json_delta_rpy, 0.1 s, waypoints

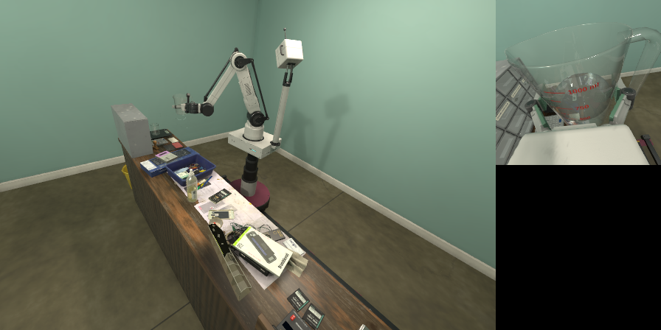R 380 -544 333, -18 -96 -21, -98 18 0, 118. Base. Camera 1403 967 902, -69 -49 -53, -63 77 10

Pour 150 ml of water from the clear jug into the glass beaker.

{"arm": {"position": {"x": -2.2, "y": -13.9, "z": -8.0}, "rotation": {"roll": 0.3, "pitch": 0.3, "yaw": 0.2}, "grip": 0.69}, "base": {"forward": -0.1, "left": -0.1, "turn_left": -0.1}}
